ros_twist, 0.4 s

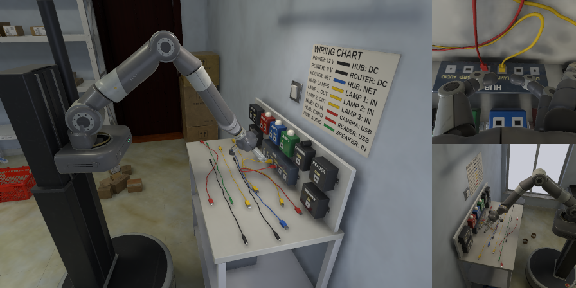R 779 162 80, 65 14 -75, -18 98 3, 22, tips 0 -24 158, 30 124 157, 0 21 160, -30 125 156. Camera 507 -860 671, 4 89 -45, 100 -4 -1

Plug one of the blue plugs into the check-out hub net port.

twist: {linear: {x: -0.024, y: -0.006, z: 0.035}, angular: {x: 0.01, y: 0.33, z: 0.11}}
gripper: {position: 0.023}
thumb: {thumb_x: 0.000, thumb_y: 0.000, thumb_z: 0.000}
index: {index_x: 0.000, index_y: 0.000, index_z: 0.000}
middle: {middle_x: 0.000, middle_y: 0.000, middle_z: 0.000}
ring: {ring_x: 0.000, ring_y: 0.000, ring_z: 0.000}
